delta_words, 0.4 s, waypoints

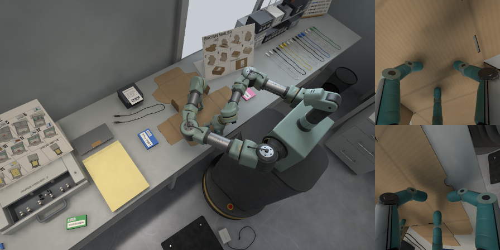R 296 1166 632, -15 97 19, -39 12 -91, 43, tips 0 -30 133, 25 14 133, -25 14 132. L 176 1173 775, 0 100 1, -79 1 -61, 71, tips 0 44 145, 35 -21 145, -40 -23 146. Base. Camera 1190, 11 87 48, 99 -12 0

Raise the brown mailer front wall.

R right 3 near 4 tipnear 1 tipright 1 open 1t500500500i501500500m500500500 L right 1 down 15 near 2 tipnear 1 open 3t500499500i512496502m506500501 B500500500
